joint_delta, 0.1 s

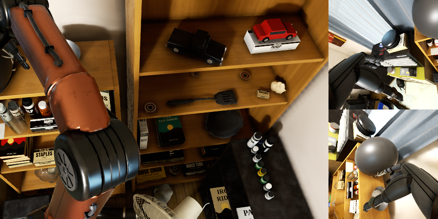R joints 16 -18 -4 99 -5 57 -26, 344 -375 1674, 0 0 -100, 100 0 0, 61, tips 13 -11 103, 13 89 104, 5 37 67, -9 34 58. L joints -43 13 1 87 -42 68 49, 429 -1 1698, 0 0 -100, -100 0 0, 81, tips 13 10 103, 18 -89 104, 3 -89 105, -11 -90 102. Torso joints 530. Camera -170 -172 2214, 23 -48 -85, -82 -57 10

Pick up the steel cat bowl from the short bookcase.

R500501500500500500500499t500500500i500499500m501499496r500500497 L500500500500500500500500t500499500i500501500m500501500r500501500
